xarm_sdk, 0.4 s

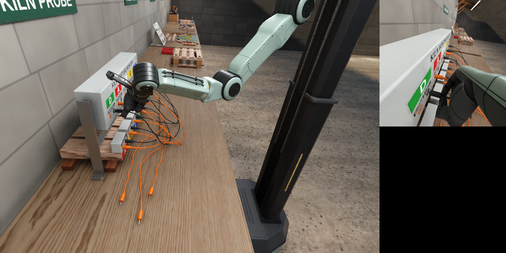R 723 222 210, 46 1 -89, -7 -100 -5, 0, tips 22 45 128, 25 65 129, 8 52 81, -13 49 73. Base. Camera 491 939 622, -3 -85 -53, -100 0 6
arm.set_servo_cartesian([723.0, 222.3, 210.4, -177.1, -26.9, -5.6])
arm.set_gripper_position(0)
arm.move_thumb(22.3, 45.1, 127.8)
arm.move_index(25.1, 64.6, 129.0)
arm.move_middle(8.2, 52.3, 81.2)
arm.move_ring(-13.4, 49.2, 72.8)
base.move(0.0, 0.0, 0.0)

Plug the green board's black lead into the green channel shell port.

arm.set_servo_cartesian([732.1, 221.7, 212.6, -177.1, -27.0, -5.6])
arm.move_thumb(24.0, 54.1, 123.9)
arm.move_index(26.9, 54.9, 124.7)
arm.move_middle(8.2, 53.4, 76.4)
arm.move_ring(-13.4, 51.0, 67.7)
base.move(-0.1, 0.0, 0.0)
